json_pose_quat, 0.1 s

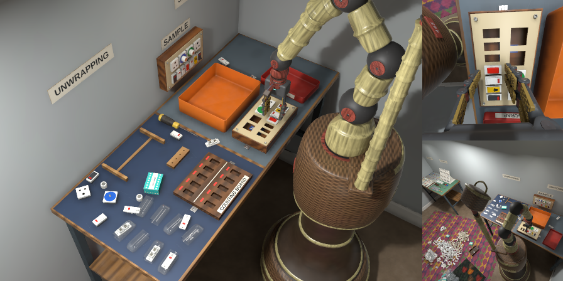R 322 -166 103, 0 0 -100, 94 -34 0, 56. Base. Camera 248 1228 1474, 16 -64 -75, -97 -24 0
{"arm": {"position": [0.322, -0.166, 0.103], "rotation": [0.001, -0.820, -0.573, 0.000], "gripper": 0.056}, "base": [0.000, 0.000, 0.000]}

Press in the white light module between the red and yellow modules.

{"arm": {"position": [0.321, -0.165, 0.102]}}
